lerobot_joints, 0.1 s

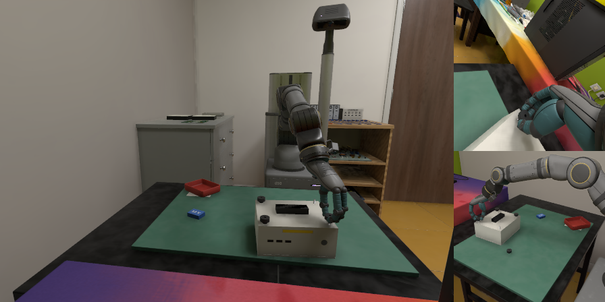R joints 8 46 14 62 5 38 -26, 669 56 768, 0 0 -100, 93 37 0, 14, tips 13 26 104, 20 53 105, 6 52 105. Torso joints 337. Base. Camera 1182 -65 1010, -96 -19 -21, -20 98 0
{"j1.pos": 7.6, "j2.pos": 46.1, "j3.pos": 14.2, "j4.pos": 62.4, "j5.pos": 5.3, "j6.pos": 37.9, "j7.pos": -25.6, "grip.pos": 17, "thumb_x.pos": 12.7, "thumb_y.pos": 26.1, "thumb_z.pos": 103.8, "index_x.pos": 20.4, "index_y.pos": 53.3, "index_z.pos": 105.0, "middle_x.pos": 5.6, "middle_y.pos": 52.3, "middle_z.pos": 105.2, "t1.pos": 336.9, "forward.pos": 0.0, "left.pos": 0.0, "turn_left.pos": 0.0}

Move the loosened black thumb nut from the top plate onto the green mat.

{"j1.pos": 5.8, "j2.pos": 44.1, "j3.pos": 12.7, "j4.pos": 62.1, "j5.pos": 4.6, "j6.pos": 39.4, "j7.pos": -22.1, "grip.pos": 0, "thumb_x.pos": 13.8, "thumb_y.pos": 34.4, "thumb_z.pos": 101.4, "index_x.pos": 19.2, "index_y.pos": 50.0, "index_z.pos": 104.1, "middle_x.pos": 5.4, "middle_y.pos": 48.5, "middle_z.pos": 103.3, "t1.pos": 336.9, "forward.pos": 0.0, "left.pos": -0.1, "turn_left.pos": 0.0}
